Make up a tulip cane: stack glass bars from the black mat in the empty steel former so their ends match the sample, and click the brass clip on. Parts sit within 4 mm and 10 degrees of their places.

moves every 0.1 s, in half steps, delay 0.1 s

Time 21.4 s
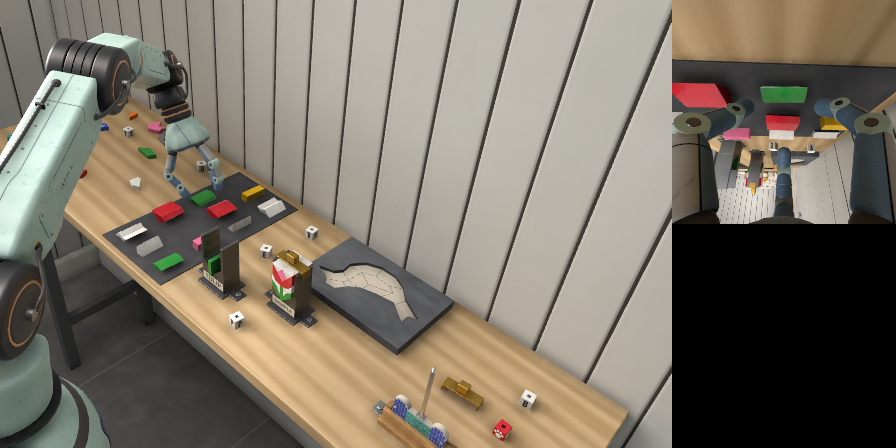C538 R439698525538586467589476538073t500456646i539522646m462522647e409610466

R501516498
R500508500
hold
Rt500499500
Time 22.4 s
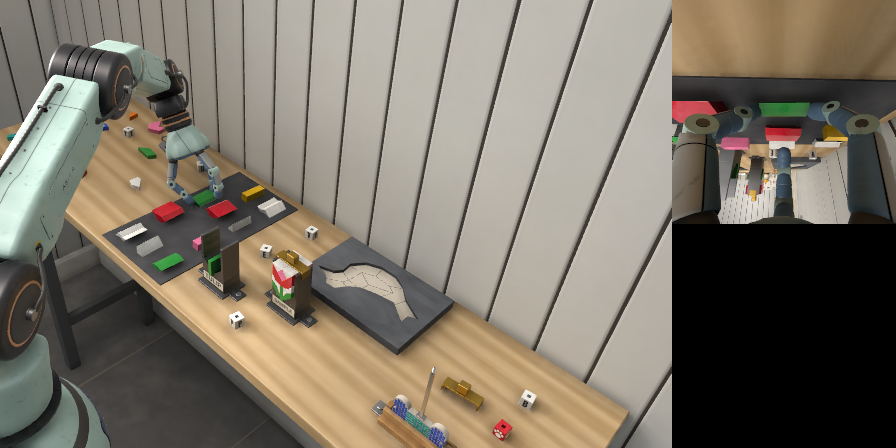C538 R439702525538586467589475537061t500465647i531519647m462522647e409612466

hold
Ri496494499
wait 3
R501486498502500504500
R505470494505500506500
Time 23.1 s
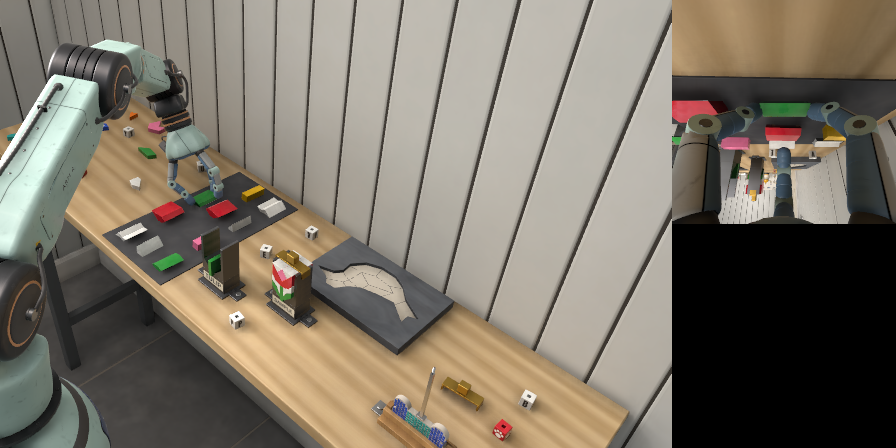C538 R439701525537587467590475537061t500465647i531519648m462522647e410611466

R512460474512500514500
R517456448518500520500
R524450426521500525500
R529448412522502528500
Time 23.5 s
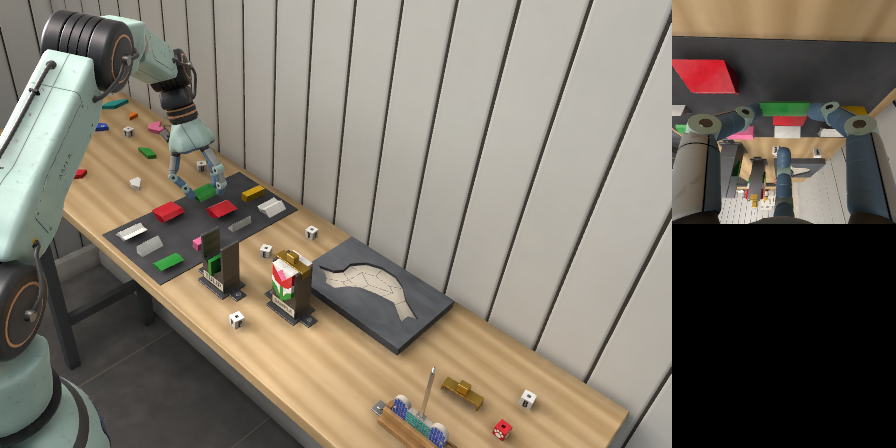C538 R442692516526594479592483535061t500465647i531519648m461522647e415590454

R530450408522502528500
R530452408521502525500
R531454406520502524500
R531458406518500526500
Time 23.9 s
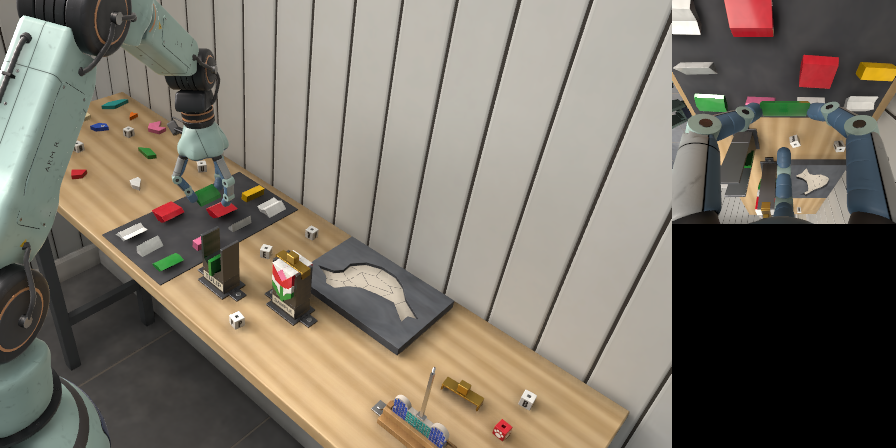C538 R448681496507600495595495532061t500465647i531519648m461522647e421569431

R530462403518500526500
R530464403520502524500
R531470406521502525500
R528476409522500528500
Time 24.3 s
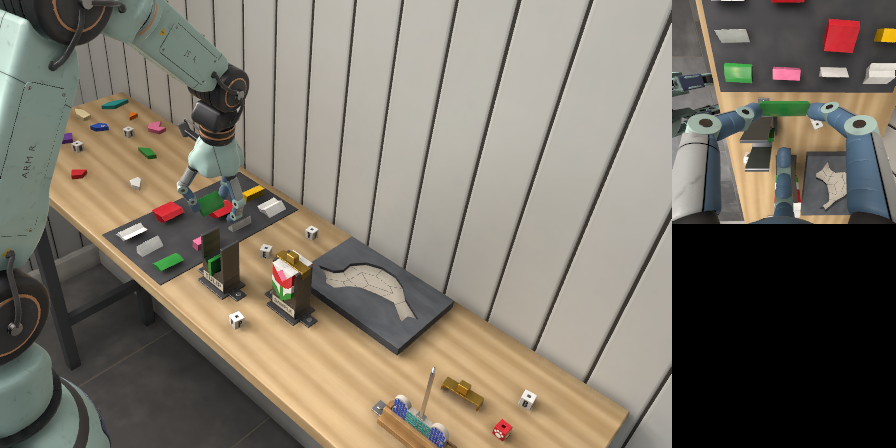C538 R453674479491599510595506532061t500465647i531519648m461522647e422560415

R527488418520500527500
R521502436518500523500
R511514461516500519500
R506518482511500513500
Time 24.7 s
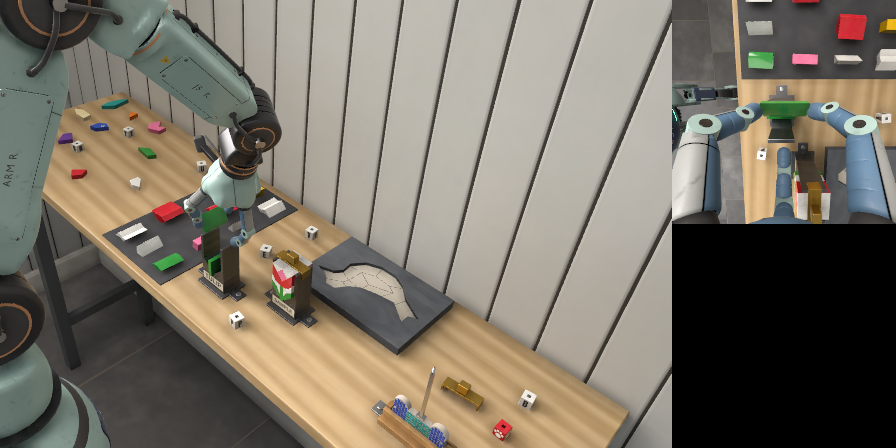C538 R458672463473593526593518533061t500465647i531519648m461522647e424557404

R502514494
R501506498500500503500
hold
hold
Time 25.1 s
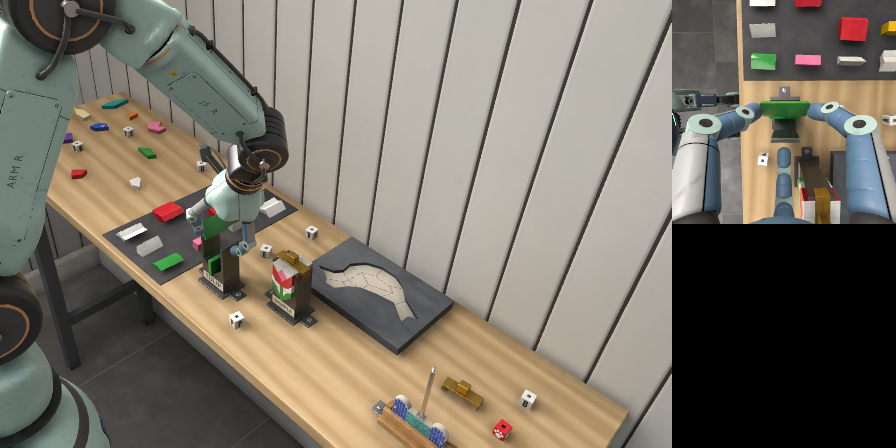C538 R458674462469590529592521534061t500465647i531519648m461522647e427558404

R500534500
R500566500502500501500
R502566501
R501554498498500499500
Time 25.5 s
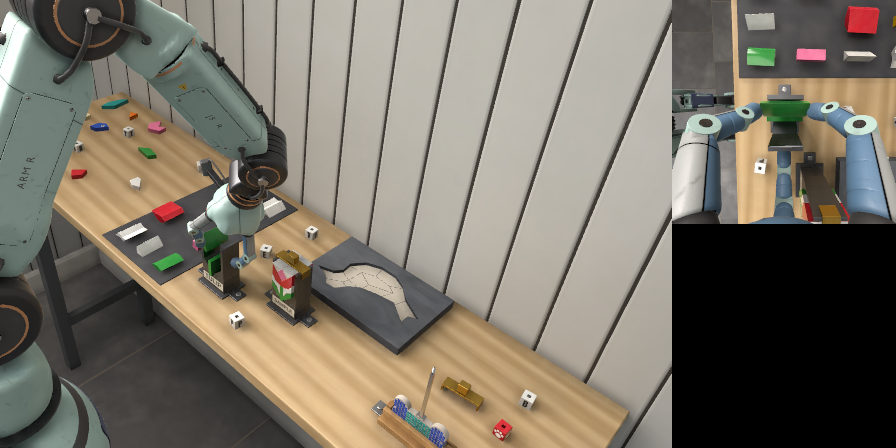C538 R458685462468590530592521534061t500465647i531519648m461522647e433562409

R497540500491500491500
R496526502485500484500
R496516505486500482500
R498510503489500485500
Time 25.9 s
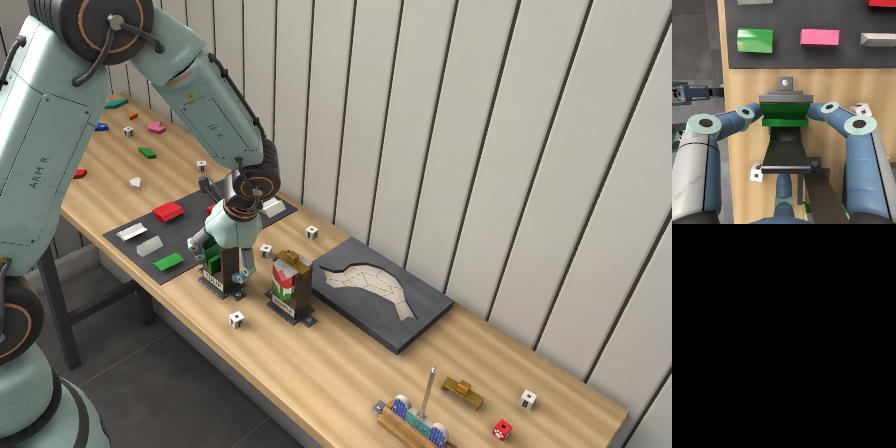C538 R458692462476595522593516533061t500465647i531519648m461522647e433563413

R499506502491500491500
hold
R500500500500500500500
hold
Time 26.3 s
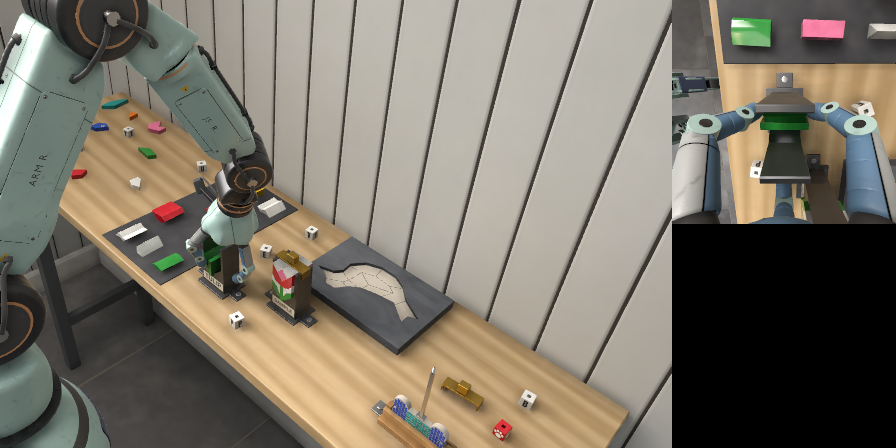C538 R458692462480596518594514532061t500465647i530519648m461522647e432563413

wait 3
Rt500502500i498497500
Rt500501500i499500500
Rt500498500i502501500m498501500
Rt500496500i504502500m496502500
R500496500t500488499i510504499m493504500
R500488500t500490499m497502500
R500470500t500494499i505502499m501499500
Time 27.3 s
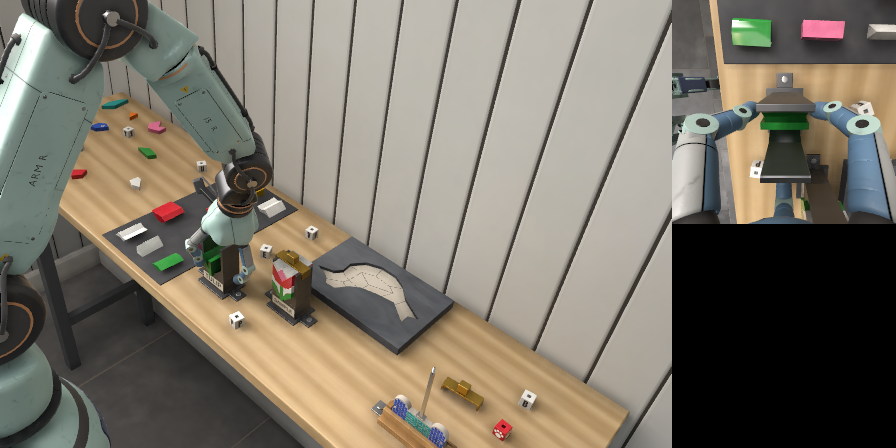C538 R458692462480596518594514532070t500460647i535521648m458524647e432563413

R497448500t500499500i501500499m505497500
R496422502t500501500
R495406504
R491400506i500499500
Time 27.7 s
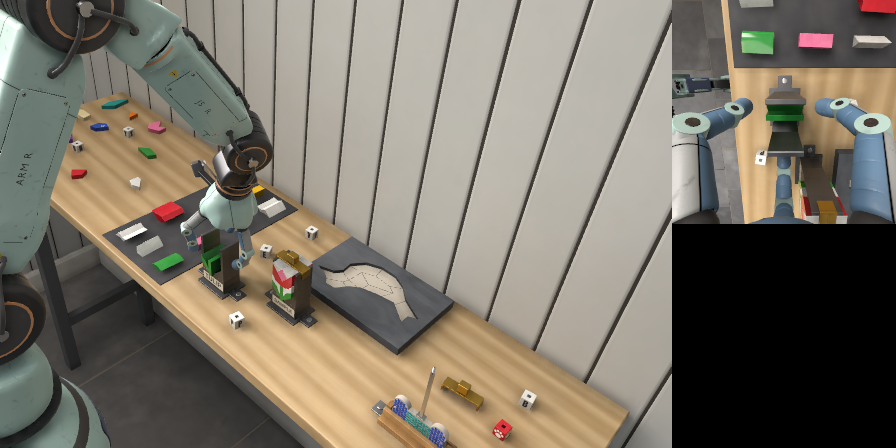C538 R457681462480596519594513532076t500454647i539523647m460523647e426558407

R484398508500498500500
R476400512503490500500
R468406517507480497500
R462430519508472496500
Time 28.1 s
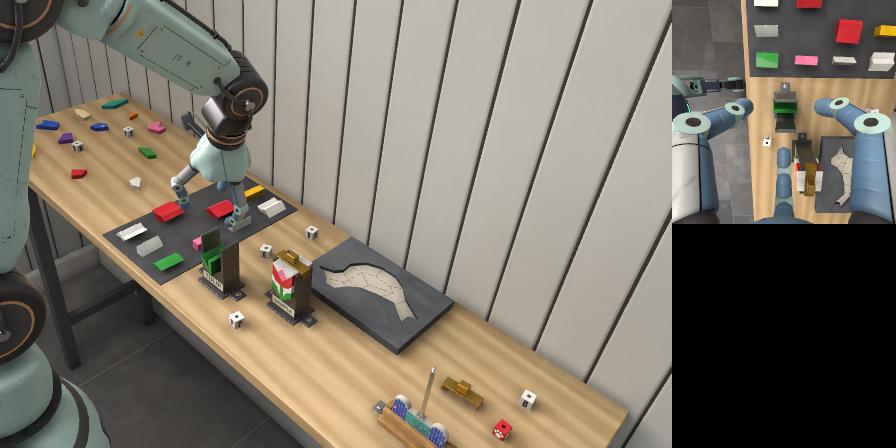C538 R453656464480596519592512537074t500455647i539522647m461522647e413552395

R459454520511466495500
R460480521511464495500
R460498521511466495500
R460514518512466497500
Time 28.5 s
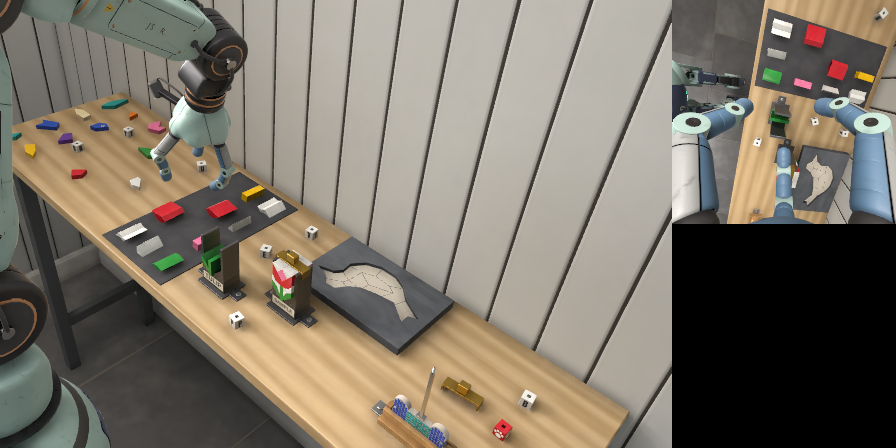C538 R445648468479596521582505556074t500455647i539522647m461522647e410551392

R461528516514466495500
R462542515512464494500
R465554514511464495500
R468568514511466495500
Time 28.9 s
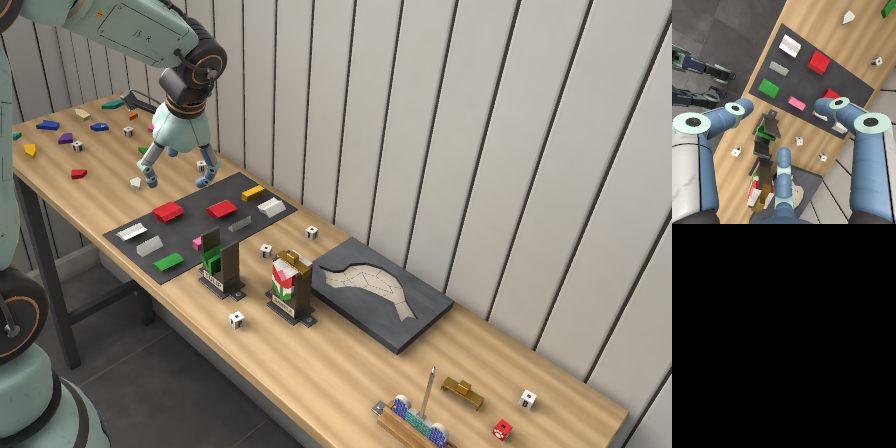C538 R436655472477594524562495578074t500455647i539522647m461522647e411552394

R470580511512466494500
R474590508511470495500
R478598506511472495500
R485596504508476496500
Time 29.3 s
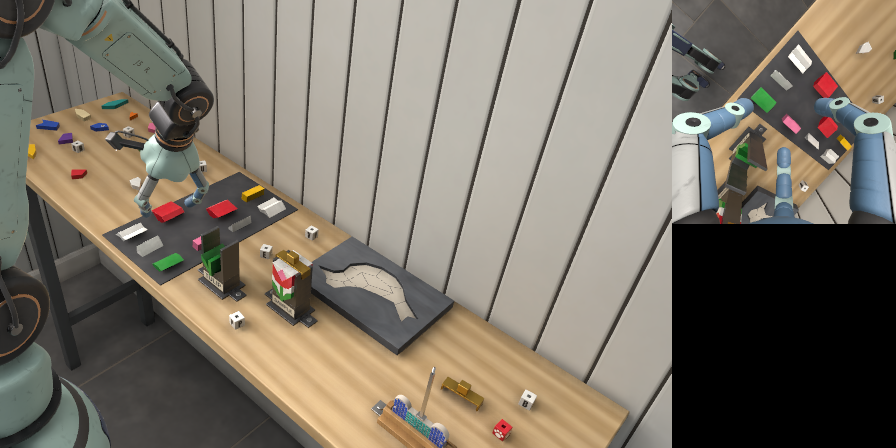C538 R430673475475593526541487590074t500455647i539522647m461522647e416555405

R490588500507482497500
R496568499504488498500
R500546497504492498500
R498524499
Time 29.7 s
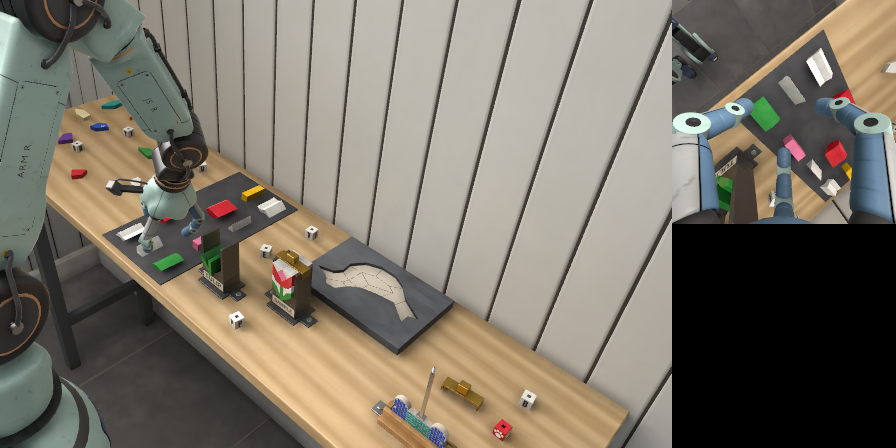C538 R428690476473593526530482594074t500455647i539522647m461522647e422560416

hold
R500500500
hold
R500504500
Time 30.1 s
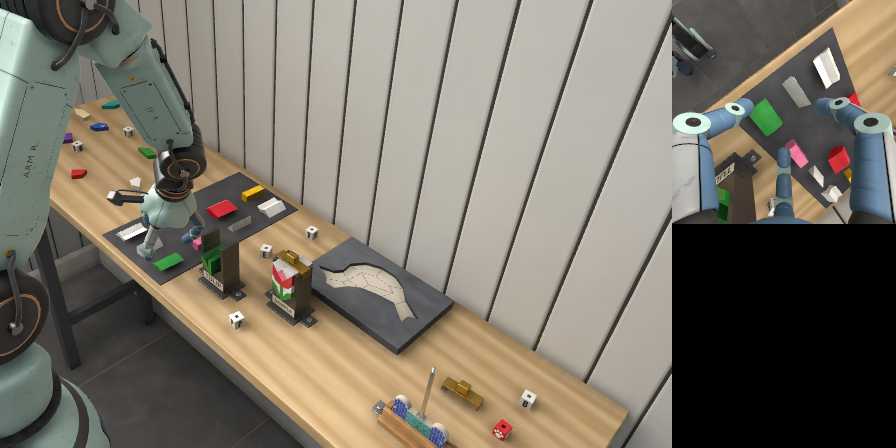C538 R428692476473592527529481594074t500455647i539522647m461522647e423561416

R500518500
R500534500
R500540500
R500536500
